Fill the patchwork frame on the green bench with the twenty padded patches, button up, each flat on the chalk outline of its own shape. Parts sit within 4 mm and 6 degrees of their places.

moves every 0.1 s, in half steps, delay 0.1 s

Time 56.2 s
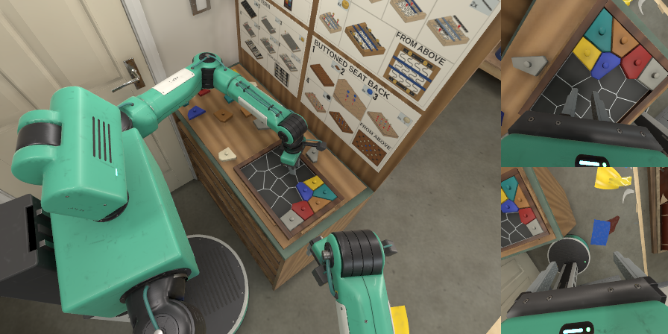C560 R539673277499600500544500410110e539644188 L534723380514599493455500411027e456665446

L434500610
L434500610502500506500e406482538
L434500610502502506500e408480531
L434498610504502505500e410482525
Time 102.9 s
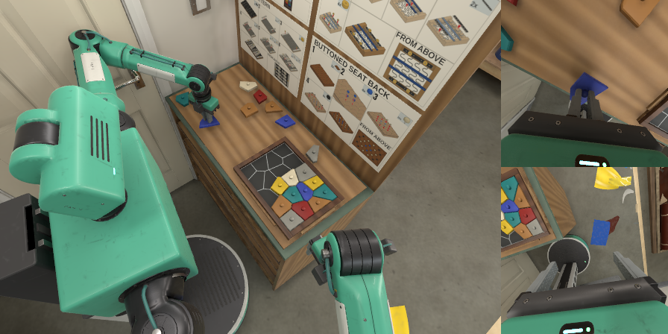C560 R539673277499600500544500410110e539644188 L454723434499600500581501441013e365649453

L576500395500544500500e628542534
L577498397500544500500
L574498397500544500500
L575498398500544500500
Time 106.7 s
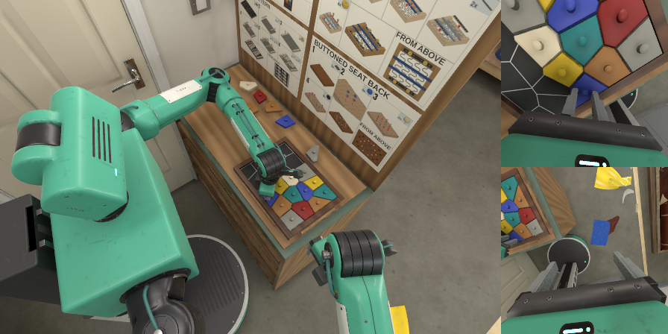C560 R539673277499600500544500410110e539644188 L511732358500600501478501402027e464675438

L493460536
L487476568
L481486596499502498500
L478494611
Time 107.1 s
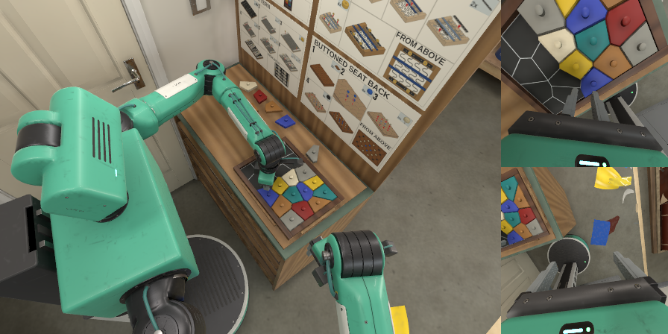C560 R539673277499600500544500410110e539644188 L510724365500600501478501402027e459670443

L477498617500502500500e405476551
L478500618e408472544
L480498617
L478500618500502500500
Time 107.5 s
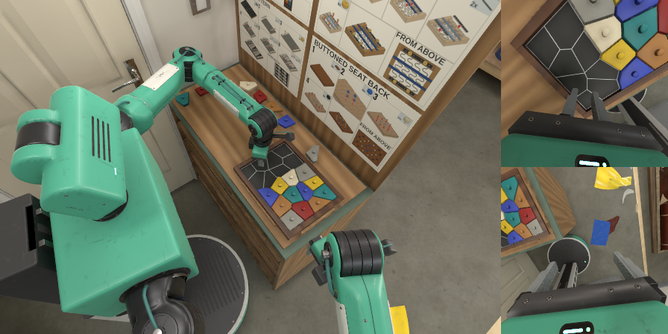C560 R539673277499600500544500410110e539644188 L506723390500600500477500403027e438665454

L478498618
L477498617
L477498617501502502500
L479500616
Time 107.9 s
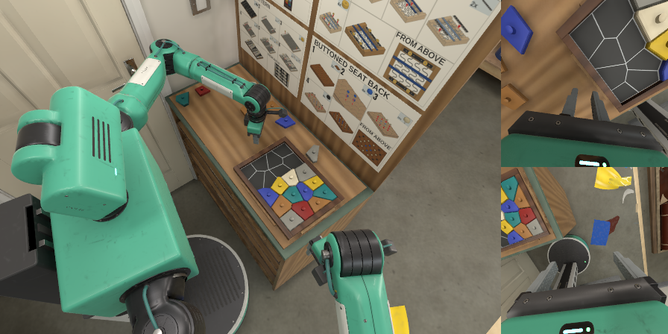C560 R539673277499600500544500410110e539645188 L502723415500600500476500403027e419662459

L480498617e447480506
L480498617502502499500
L479502616
L478514611
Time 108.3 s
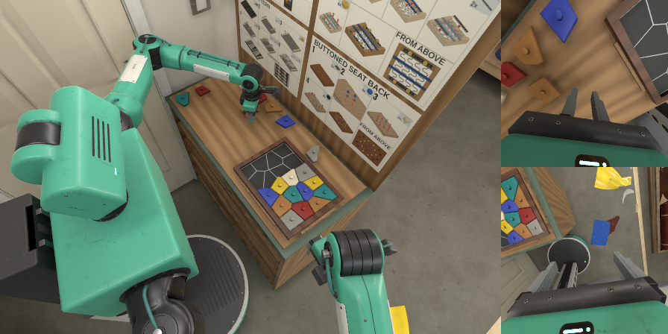C560 R539673277499600500544500410110e539644188 L497723440500600500474500403027e407659461

L480524604500500500500
L485534578
L491538550
L496524521
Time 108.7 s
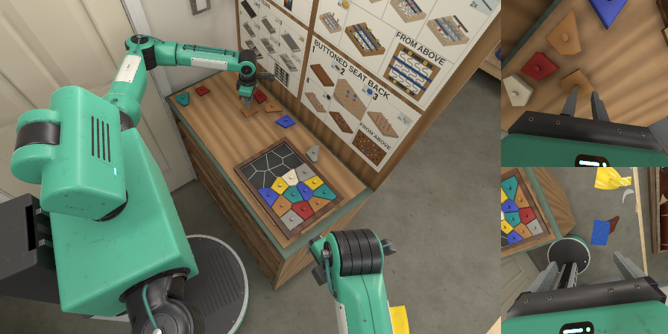C560 R539673277499600500544500410110e539645188 L494729462500600499474499403027e401659461

L498506504502502499500
hold
L499498498
L499500498
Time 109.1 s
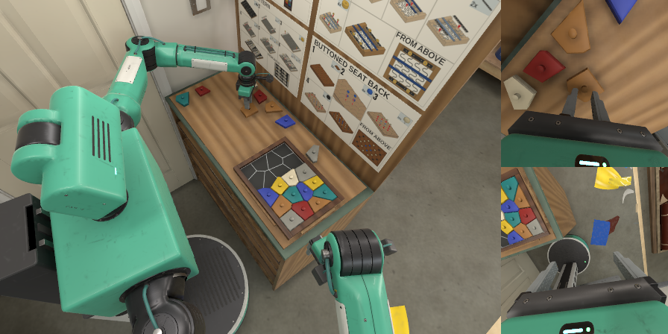C560 R539673277499600500544500410110e539644188 L493732465500600500473500404027e401660461

L499510498
L499518498
L499518498
L499514498500500500473
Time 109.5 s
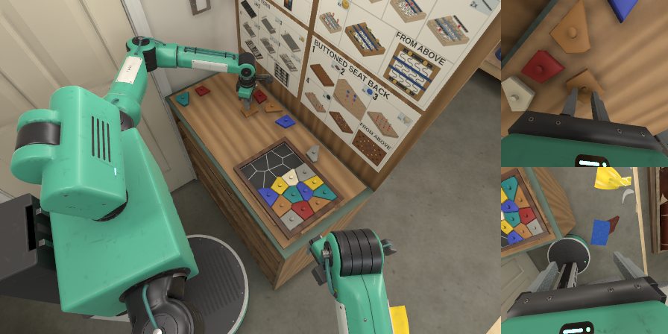C560 R539673277499600500544500410110e539645188 L493734465500600500473500404027e401661461

L500508500
hold
hold
L499496498
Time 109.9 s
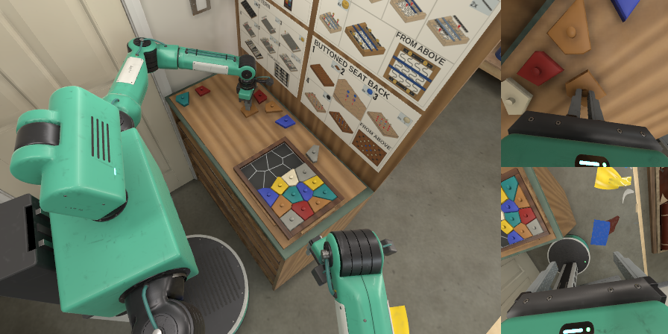C560 R539673277499600500544500410110e539644188 L493736465500600500473500404013e402662460

L497472500
L500444497500498500500e497476502
L508434484500490500500e510478503
L517444466500480500500
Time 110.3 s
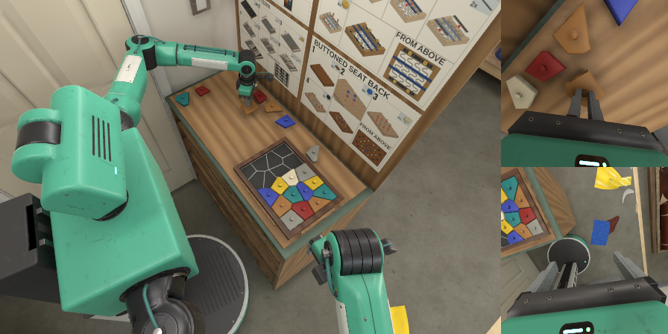C560 R539673277499600500544500410110e539644188 L494729465500600500475500403013e401660461

L534466440500462500500
L550482418500446500500
L557494404500438500500
L561498399500434500500e576510494
